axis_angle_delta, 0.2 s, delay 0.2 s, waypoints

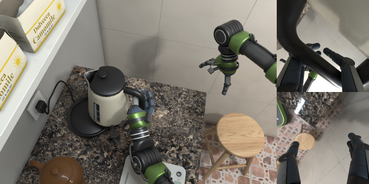R 672 -221 71, 18 0 -98, 98 0 18, 126, tips 0 -75 146, 12 74 147, -12 74 147. L 710 111 169, 74 -66 -13, 48 39 78, 6, tips 0 9 143, 12 -16 146, -12 -11 145. Camera 351 380 869, 45 -30 -84, -53 -85 3

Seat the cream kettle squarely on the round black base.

right position: -0.1 -0.1 0.1; rotation: 0.25 0.97 0.01 0.3
left position: 3.2 5.9 -1.0; rotation: 0.87 -0.38 0.31 3.3; gripper: 0.5; thumb: 0.0 0.2 0.1; index: 0.0 0.3 0.0; middle: 0.0 0.0 0.0
